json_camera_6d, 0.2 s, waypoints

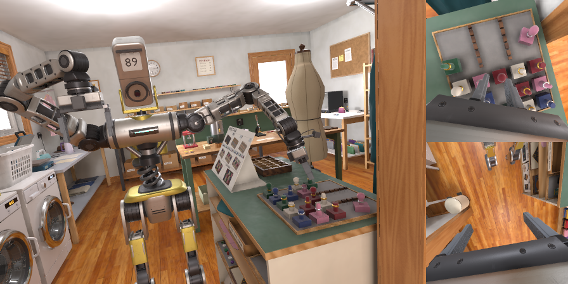R -366 -20 733, 12 98 17, 97 -16 21, 110. L 375 126 959, 44 90 6, -29 20 -94, 34. Base. Camera 447, -12 -98 -17
{"right": {"position": [-0.366, -0.020, 0.733], "rotation": [-0.229, -0.140, 0.963, 0.966, -0.159, 0.206], "gripper": 0.110}, "left": {"position": [0.375, 0.126, 0.959], "rotation": [0.850, -0.395, -0.348, -0.290, 0.201, -0.936], "gripper": 0.034}, "base": [0.000, 0.000, 0.000]}

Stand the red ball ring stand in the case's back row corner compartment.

{"right": {"position": [-0.365, -0.020, 0.733], "rotation": [-0.229, -0.141, 0.963, 0.966, -0.159, 0.206], "gripper": 0.110}, "left": {"position": [0.379, 0.141, 0.943], "rotation": [0.847, -0.401, -0.350, -0.293, 0.197, -0.935], "gripper": 0.034}, "base": [0.000, 0.000, 0.000]}
